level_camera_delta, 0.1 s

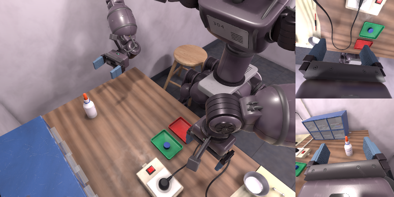R -190 501 606, -61 1 -79, -79 0 61, 94. L 157 497 237, 0 100 -1, -64 0 76, 94. Camera 1405, -1 75 66, 100 2 0

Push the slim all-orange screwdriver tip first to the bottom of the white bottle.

done
